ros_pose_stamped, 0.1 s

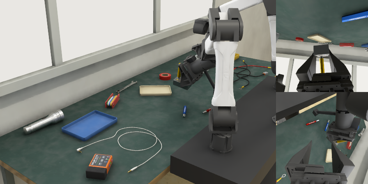R 338 -121 174, -6 63 -78, 63 63 46, 64. L 389 -19 96, 84 -6 -54, -5 98 -18, 40. Camera -306 1168 649, 58 -71 -40, -78 -63 -1
right_pose: {position: {x: 0.3382, y: -0.1205, z: 0.1739}, orientation: {x: -0.308, y: -0.891, z: -0.303, w: 0.139}}
right_gripper: {position: 0.0641}
left_pose: {position: {x: 0.3893, y: -0.0191, z: 0.0963}, orientation: {x: -0.065, y: 0.875, z: -0.069, w: 0.474}}
left_gripper: {position: 0.0399}

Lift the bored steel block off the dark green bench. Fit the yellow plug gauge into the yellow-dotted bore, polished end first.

right_pose: {position: {x: 0.3334, y: -0.1424, z: 0.1773}, orientation: {x: -0.266, y: -0.908, z: -0.313, w: 0.081}}
right_gripper: {position: 0.0730}
left_pose: {position: {x: 0.4251, y: -0.0291, z: 0.0904}, orientation: {x: -0.087, y: 0.884, z: -0.030, w: 0.457}}
left_gripper: {position: 0.0296}
